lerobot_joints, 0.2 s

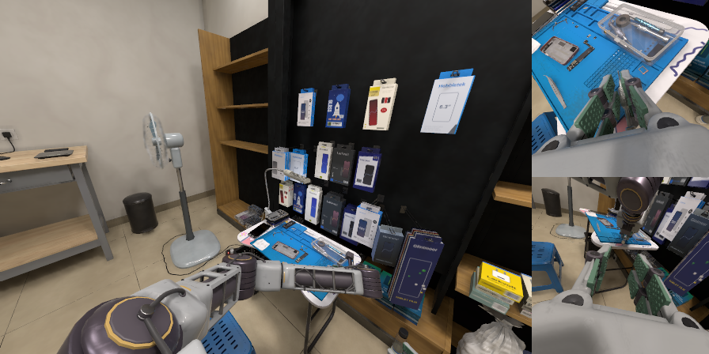R joints 20 41 -53 109 89 -14 130, 531 28 91, 46 86 -20, 88 -47 0, 40. L joints 51 31 -67 81 9 -94 100, 702 297 47, 44 62 -65, 81 -58 0, 13. Torso joints 44. Camera 89 68 690, 64 69 -33, 73 -68 0
{"right_j1.pos": 20.2, "right_j2.pos": 41.1, "right_j3.pos": -52.6, "right_j4.pos": 108.8, "right_j5.pos": 88.6, "right_j6.pos": -14.1, "right_j7.pos": 130.5, "right_grip.pos": 36, "left_j1.pos": 51.1, "left_j2.pos": 31.0, "left_j3.pos": -67.0, "left_j4.pos": 81.0, "left_j5.pos": 8.6, "left_j6.pos": -93.7, "left_j7.pos": 99.5, "left_grip.pos": 12, "t1.pos": 43.6}

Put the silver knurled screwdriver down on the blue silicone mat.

{"right_j1.pos": 20.2, "right_j2.pos": 41.0, "right_j3.pos": -52.7, "right_j4.pos": 108.7, "right_j5.pos": 88.3, "right_j6.pos": -14.0, "right_j7.pos": 130.7, "right_grip.pos": 36, "left_j1.pos": 51.1, "left_j2.pos": 31.0, "left_j3.pos": -67.0, "left_j4.pos": 81.0, "left_j5.pos": 8.6, "left_j6.pos": -93.7, "left_j7.pos": 99.5, "left_grip.pos": 0, "t1.pos": 43.6}
